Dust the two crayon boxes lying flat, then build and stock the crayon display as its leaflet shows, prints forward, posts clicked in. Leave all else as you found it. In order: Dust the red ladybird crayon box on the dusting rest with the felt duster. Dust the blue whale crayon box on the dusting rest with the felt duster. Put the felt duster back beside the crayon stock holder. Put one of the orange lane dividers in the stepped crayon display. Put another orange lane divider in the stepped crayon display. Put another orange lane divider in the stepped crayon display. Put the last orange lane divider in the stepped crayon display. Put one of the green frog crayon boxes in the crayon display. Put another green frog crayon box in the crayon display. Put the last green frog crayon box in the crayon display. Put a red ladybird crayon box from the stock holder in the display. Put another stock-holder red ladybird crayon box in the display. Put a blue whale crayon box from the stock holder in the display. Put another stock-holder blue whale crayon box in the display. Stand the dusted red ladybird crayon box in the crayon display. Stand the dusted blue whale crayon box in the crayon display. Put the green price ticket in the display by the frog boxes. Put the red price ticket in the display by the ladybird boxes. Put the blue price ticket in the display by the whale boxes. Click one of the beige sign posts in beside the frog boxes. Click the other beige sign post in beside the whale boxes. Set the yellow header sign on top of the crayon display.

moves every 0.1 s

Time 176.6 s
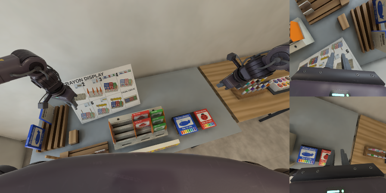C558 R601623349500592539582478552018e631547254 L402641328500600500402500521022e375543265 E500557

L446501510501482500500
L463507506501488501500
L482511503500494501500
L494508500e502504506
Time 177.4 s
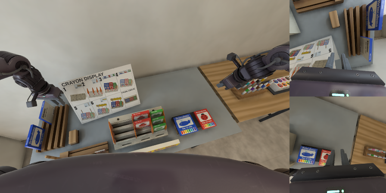C558 R601623348500592539582478552018e631547254 L385644331500600500400500502022e375545264 E500557

hold
L501499500
L502499500
hold
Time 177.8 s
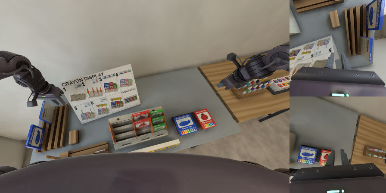C558 R601623348500592539582478552018e631547254 L385644332500600500400500502022e375545264 E500557

hold
hold
B500502505
B499507518
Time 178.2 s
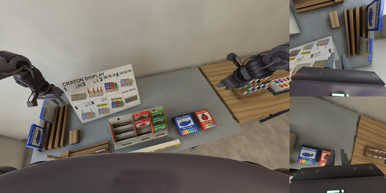C558 R601623348500592539583478552018e630547254 L385644332500600500400500502022e374545264 E500557

B497513535
B496518550
B495521558
B495522558
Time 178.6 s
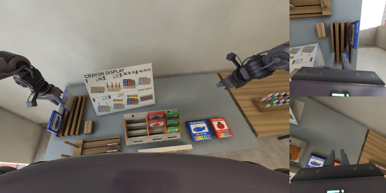C558 R600623348500592539582478552018e630547254 L385644331500600500400500502022e374545264 E500557

B496519551
B497513538
B499507520
hold
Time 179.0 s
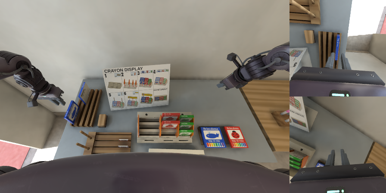C558 R602623349500592539582478552018e633547254 L386645332500600500400500502022e377545265 E500557

hold
hold
hold
hold
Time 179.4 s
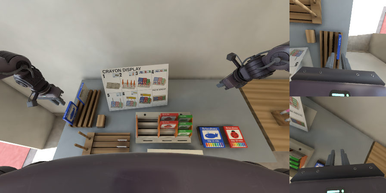C558 R601623348500592539582478552018e630547254 L385644331500600500400500502022e374545264 E500557

hold
hold
L501499499
hold
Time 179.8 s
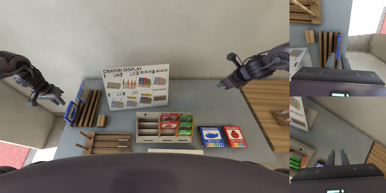C558 R601623349500592539582478552018e631547254 L385644332500600500400500502022e375545264 E500557

hold
L500506499
L500517499
L500522499e503511509
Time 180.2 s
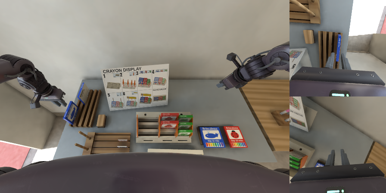C558 R601623349500592539582478552018e631547254 L385649332500600500400500502022e375545266 E500557

L500521499e503510508
L500514499
L500505499
hold
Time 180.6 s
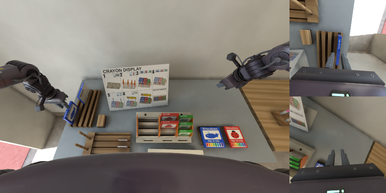C558 R601623348500592539582478552018e631547254 L385655331500600500400500502022e376548267 E500557

hold
hold
hold
L500509500
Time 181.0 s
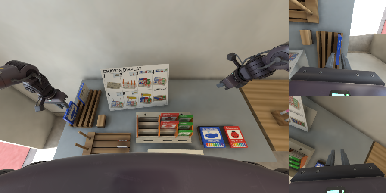C558 R601623348500592539582478552018e631547254 L385655332500600500400500502022e376548267 E500557

L499518499
L499520498
L499517499
L500516499
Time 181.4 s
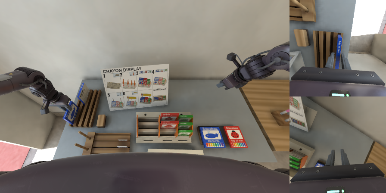C558 R601623348500592539582478552018e631547254 L385664332500600500400500502022e377551270 E500557

L500514498
L500508498
hold
hold
L500499499500500500478
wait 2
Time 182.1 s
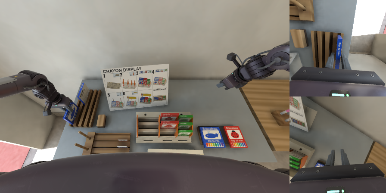C558 R601623348500592539582478552018e631547254 L385667332500600500400500502022e378552272 E500557

hold
hold
hold
hold
hold
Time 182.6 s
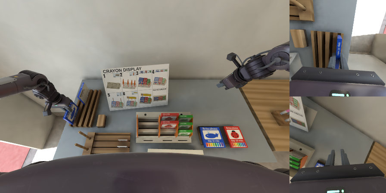C558 R601623348500592539582478552018e631547254 L385667332500600500400500502012e378552272 E500557

L501485499
L501471499
L502465499500501500500
L505466497499502500500
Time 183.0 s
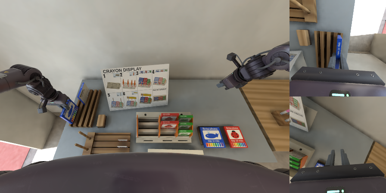C558 R601623348500592539582478552018e631547254 L385657331500600500400500503012e376549268 E500557

L520469497499507500500
L536474495499513500500
L551479493499518501500e504490509
L560482492499521501500e508489517
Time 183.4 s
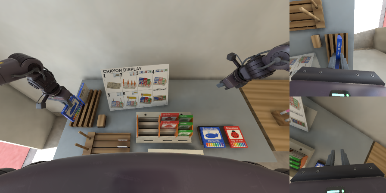C558 R601623349500592539582478552018e631547254 L400646330499600499402499521012e376546267 E500557

L563483492498522501500
L563483491498523500500
L563483491498523500500
L562483491498522500500
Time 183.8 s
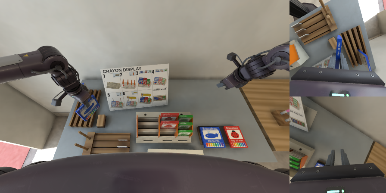C558 R601623348500592539582478552018e630547254 L428638326497600497415499553012e382542278 E500557

L563483491499523500500e533480538
L563483491499523500500e541475539
L562482492499522501500e546477537
L562483492499522501500e550477533
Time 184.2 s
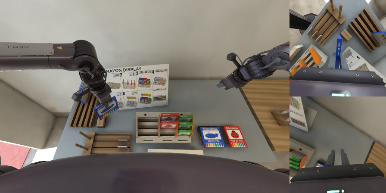C558 R601623348500592539582478552018e630547254 L456631323494600497439499579012e399533295 E500557

L562485491499523501500e556481530
L562488491499523501500e557489526
L563491492499522500500e563485519
L562494492499522501500e566484513
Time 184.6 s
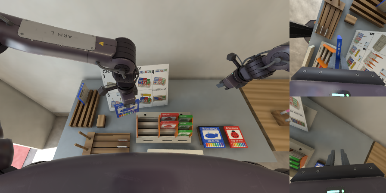C558 R601623348500592539583478552018e630547254 L484626319491600497470500595012e424525306 E500557

L558497492500521501500e563491508
L552500492500519500500
L535505495500513500500
L518509497501507500500
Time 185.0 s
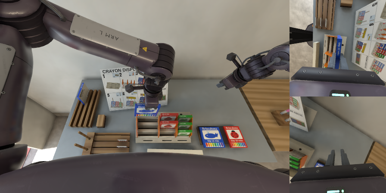C558 R600623348500592539583478552018e629547254 L506626316489599499498500600012e447523308 E500557

L506507498
L500501499500501499500
hold
L499499499
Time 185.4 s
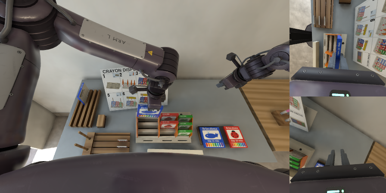C558 R600623348500592539582478552018e630547254 L508628316490599500500500600012e450524308 E500557

hold
hold
L498499499
hold
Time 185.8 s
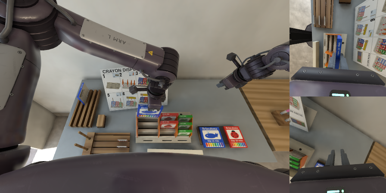C558 R600623348500592539583478552018e630547254 L508628316489599500500500600012e449524308 E500557

hold
hold
hold
hold
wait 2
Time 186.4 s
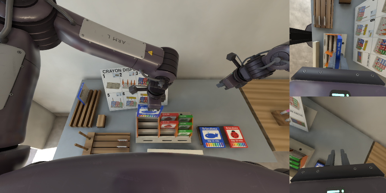C558 R600623348500592539583478552018e630547254 L508628316489599500500500600012e449524308 E500557

hold
hold
L500503498
L502507498
L503508499
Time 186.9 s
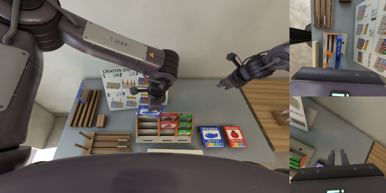C558 R601623348500592539582478552018e630547254 L509630316490599500500500600012e451525308 E500557

L502508499
L498511499500500498500
L494514499500500495500
L492516498500500493500
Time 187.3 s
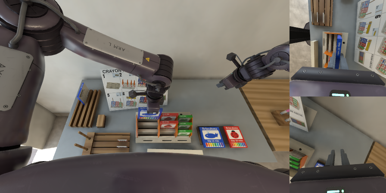C558 R600623348500592539583478552018e630547254 L508636316494600500500500600012e448529310 E500557

L492517499501500493500
L494521499
L497524499500500498500
L499524499
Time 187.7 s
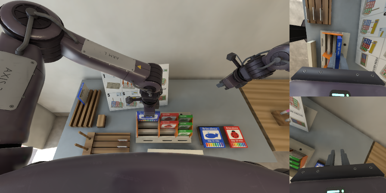C558 R601623348500592539582478552018e630547254 L506646316500600500500500600012e444535311 E500557

L499520499
L498516498
L499511499
L499505499
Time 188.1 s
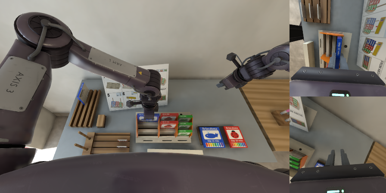C558 R601623348500592539583478552018e630547254 L506653316500600500500500600012e446540312 E500557

hold
hold
hold
L499500499500500500510
hold
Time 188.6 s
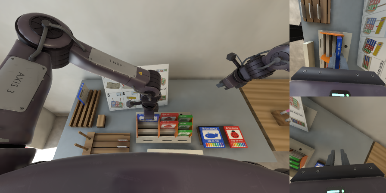C558 R601623348500592539583478552018e630547254 L506653316500600500500500600012e446540312 E500557

hold
hold
hold
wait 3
L499485499
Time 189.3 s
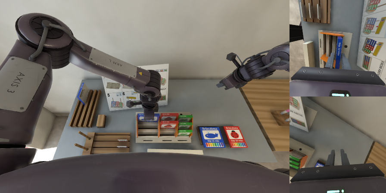C558 R601623348500592539582478552018e630547254 L506653316500600500500500600022e446540312 E500557

L497472500500499500500
L485473505500495500500
L471480511500489500500
L455489519500483500500
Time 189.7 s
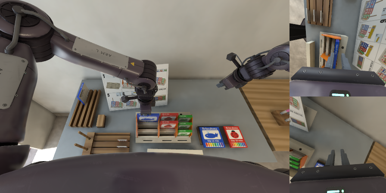C558 R600623348500592539583478552018e629547254 L500643319500600500492500600022e437533311 E500557

L443496525500478500500e455495491
L438500526500476500500
L439500526500476500500
L439499527500476500500
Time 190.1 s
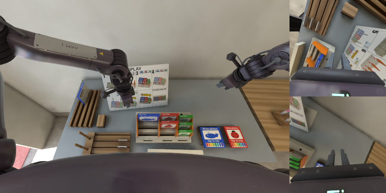C558 R601623348500592539582478552018e630547254 L475642331500600500458500591022e417532305 E500557

L439499527500477500500
L439499526500477500500e468509484
L438499526500476500500e472513485
L438500526500476500500e479510487
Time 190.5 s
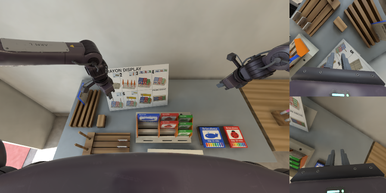C558 R601623348500592539583478552018e630547254 L451642342500600500431500572022e401536297 E500557

L438500526501476501500e485508490
L439499527501477501500e489512493
L439499527500477500500e494513497
L439500526500476500500
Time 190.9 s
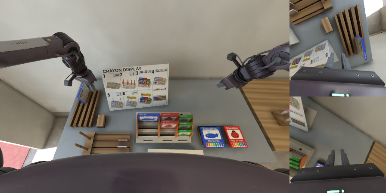C558 R601623348500592539582478552018e631547254 L420641356500600500408500539022e395540293 E500557

L441500526501477500500
L449504522501480501500
L459508518500484501500
L473515512500489501500
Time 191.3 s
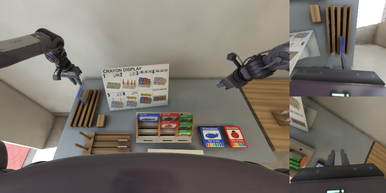C558 R601623348500592539582478552018e631547254 L398644366500600499400500508022e399545297 E500557

L486520506501494501500
L494522501
L498520499501499500500
L499512498
